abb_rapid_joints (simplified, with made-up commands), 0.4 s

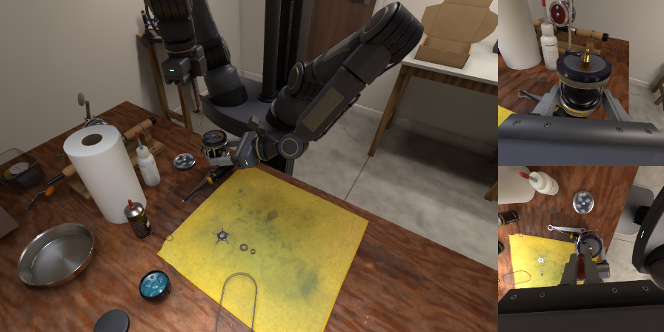R joints -43 38 -4 68 -9 85 -65, 446 65 240, -2 8 -100, -96 -28 0, 11. L joints 42 34 27 125 65 41 28, 412 99 72, 30 -89 -34, -95 -32 0, 69. Torso joints 528. Base. Camera 863 514 594, -60 -41 -69, -56 83 0
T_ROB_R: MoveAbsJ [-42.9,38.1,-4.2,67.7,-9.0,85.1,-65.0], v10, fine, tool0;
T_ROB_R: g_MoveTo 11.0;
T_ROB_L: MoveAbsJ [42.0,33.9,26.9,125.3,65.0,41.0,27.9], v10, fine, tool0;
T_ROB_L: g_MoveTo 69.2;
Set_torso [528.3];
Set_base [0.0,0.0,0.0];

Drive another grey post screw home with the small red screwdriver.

T_ROB_R: MoveAbsJ [-50.5,38.7,-17.0,68.5,-1.5,84.4,-13.2], v150, fine, tool0;
T_ROB_R: g_MoveTo 0.0;
T_ROB_L: MoveAbsJ [42.2,34.0,27.0,125.3,65.2,41.3,27.4], v10, fine, tool0;
T_ROB_L: g_MoveTo 59.4;
